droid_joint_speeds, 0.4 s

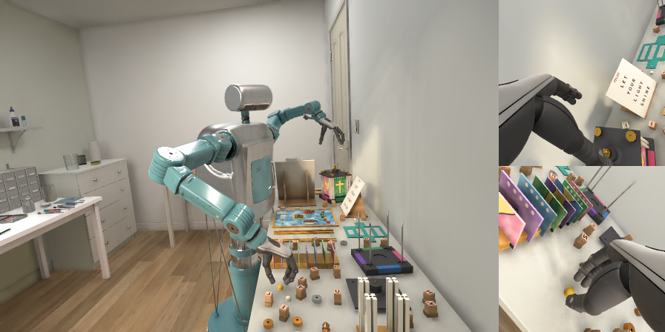R joints 62 90 -87 97 116 -28 -47, 405 -469 34, -2 -1 -100, 85 53 -2, 23, tips 15 27 125, 21 65 125, 4 66 125. L joints 61 113 -33 129 105 -62 17, 360 400 333, 0 0 -100, -99 17 0, 96, tips 15 12 123, 21 -106 124, 4 -106 125. Torso joints 296. Base. Camera 738 -1182 507, -48 86 -17, 88 48 -8

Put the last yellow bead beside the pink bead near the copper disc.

[-0.07, -0.08, -0.04, -0.09, 0.10, 0.09, -0.12, 0.75, 0.000, 0.000, 0.000, 0.000, 0.000, 0.000, 0.000, 0.000, 0.000, 0.00, 0.00, 0.00, 0.00, 0.00, 0.00, 0.00, 0.00, 0.000, 0.000, 0.000, 0.000, 0.000, 0.000, 0.000, 0.000, 0.000, 0.000, 0.000, 0.000, 0.000]
